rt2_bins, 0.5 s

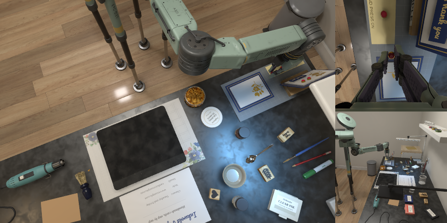R 745 165 63, 6 0 -100, 94 -34 6, 11. Base. Camera 710 -404 886, -18 16 -97, 70 72 -1

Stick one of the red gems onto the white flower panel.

0 124 43 135 128 95 128 239 128 128 128
